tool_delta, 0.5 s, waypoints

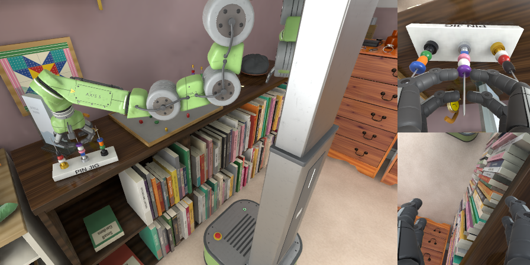R 468 463 1226, 0 100 0, -93 0 37, 126, tips 18 -74 147, 18 74 147, -18 74 147, -18 -74 147. L -452 447 638, -16 94 30, -88 0 -48, 15, tips 18 15 130, 18 -15 130, -18 -13 129, -18 12 129. Base. Camera 549, -2 55 83, 100 3 0

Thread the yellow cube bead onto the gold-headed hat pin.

R500500500500500500500 L501500501500500500513t500507500i500493500m500492501r500509501 B500500500
